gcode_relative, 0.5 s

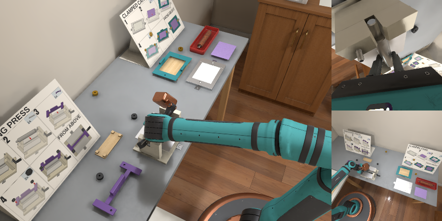R 529 -113 888, 27 -58 -77, 94 0 33, 27. Camera 176 519 1795, 31 -59 -75, -89 -46 -1

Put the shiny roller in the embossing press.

G91 G1 X-0.2 Y-0.4 Z-1.9 A-0.2 B0.4 C0.0 S42.5
